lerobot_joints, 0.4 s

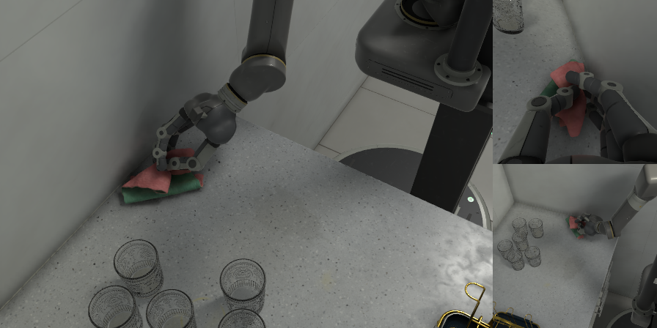R joints -42 39 22 126 23 -45 59, 369 567 898, 41 71 -57, 91 -28 31, 0, tips 0 -3 174, 30 -7 172, 0 21 181, -30 10 174. Torso joints 745. Camera -182 1032 1767, 37 -49 -79, -83 -55 -5
{"j1.pos": -42.1, "j2.pos": 38.8, "j3.pos": 22.0, "j4.pos": 125.9, "j5.pos": 23.4, "j6.pos": -45.3, "j7.pos": 59.4, "grip.pos": 0, "thumb_x.pos": 0.0, "thumb_y.pos": -2.6, "thumb_z.pos": 174.1, "index_x.pos": 30.3, "index_y.pos": -7.0, "index_z.pos": 172.1, "middle_x.pos": 0.0, "middle_y.pos": 20.6, "middle_z.pos": 181.0, "ring_x.pos": -30.3, "ring_y.pos": 10.5, "ring_z.pos": 173.9, "t1.pos": 745.0}

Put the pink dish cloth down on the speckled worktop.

{"j1.pos": -42.1, "j2.pos": 38.5, "j3.pos": 22.0, "j4.pos": 125.9, "j5.pos": 23.4, "j6.pos": -44.8, "j7.pos": 59.2, "grip.pos": 0, "thumb_x.pos": 0.0, "thumb_y.pos": 1.4, "thumb_z.pos": 169.1, "index_x.pos": 30.3, "index_y.pos": 6.0, "index_z.pos": 176.1, "middle_x.pos": 0.0, "middle_y.pos": 7.6, "middle_z.pos": 175.0, "ring_x.pos": -30.3, "ring_y.pos": 19.5, "ring_z.pos": 175.9, "t1.pos": 745.0}
